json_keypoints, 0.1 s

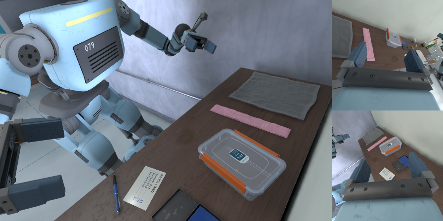R 462 -548 318, 70 67 -24, 65 -74 -16, 94. L 532 134 240, 71 -69 -16, -60 -70 38, 94. Camera 698 -660 514, -34 74 -58, 93 35 -10
{"right": {"points": [377.8, -628.7, 346.5, 425.0, -506.1, 327.0, 499.2, -590.6, 308.3]}, "left": {"points": [446.8, 216.4, 258.9, 497.2, 93.5, 261.4, 565.9, 173.7, 218.5]}}

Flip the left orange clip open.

{"right": {"points": [397.0, -593.2, 336.7, 455.2, -477.0, 308.8, 517.0, -569.8, 284.7]}, "left": {"points": [475.4, 182.5, 261.3, 524.4, 59.6, 249.1, 591.1, 143.1, 209.4]}}
